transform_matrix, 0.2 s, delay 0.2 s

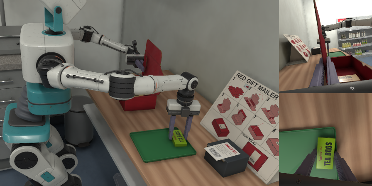R 550 -380 24, 0 0 -100, 98 -20 1, 54. L 539 85 134, -1 -100 0, -100 1 3, 8. Base. Camera 14 -1312 748, 31 84 -45, 95 -29 10
right matrix: 0.196 0.981 0.005 0.550 0.981 -0.196 -0.003 -0.380 -0.002 0.005 -1.000 0.024; gripper: 0.054
left matrix: 0.028 -1.000 -0.007 0.539 0.004 0.007 -1.000 0.085 1.000 0.028 0.005 0.134; gripper: 0.008
base: 0.000 0.000 0.000

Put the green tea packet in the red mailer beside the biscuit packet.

right matrix: 0.196 0.981 0.007 0.550 0.981 -0.196 -0.001 -0.380 0.000 0.007 -1.000 0.045; gripper: 0.051
left matrix: 0.029 -1.000 -0.007 0.539 0.001 0.007 -1.000 0.085 1.000 0.029 0.002 0.134; gripper: 0.000
